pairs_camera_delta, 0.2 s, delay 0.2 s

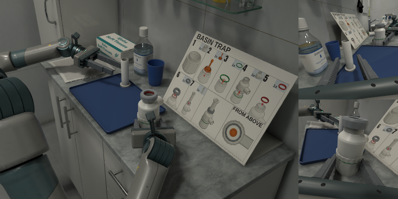R -3 79 1040, -10 -24 97, 99 -4 10, 71. L -146 -133 1283, 88 39 -26, -44 48 -76, 57. Base. Camera 660, 2 -84 -54

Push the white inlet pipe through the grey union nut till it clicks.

R: position x=+0 y=+0 z=+0 rotation rx=-0.1 ry=+0.1 rz=+0.1 grip=-10 | L: position x=+37 y=+22 z=-7 | base forward=+0 left=+0 turn_left=+0.0
